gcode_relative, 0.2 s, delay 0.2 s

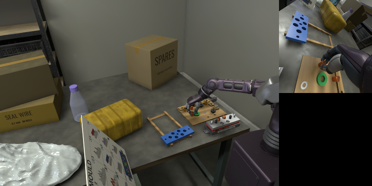R 577 -21 46, 0 0 -100, 32 95 0, 9, tips 12 29 104, 20 49 106, 5 50 105, -8 35 47, -18 35 43. Base. Camera -256 405 741, 84 -14 -52, -20 -98 -7

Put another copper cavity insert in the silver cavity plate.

G91 G1 X-16.1 Y-18.8 Z9.3 A-0.1 B-0.1 C-8.1 S0.0
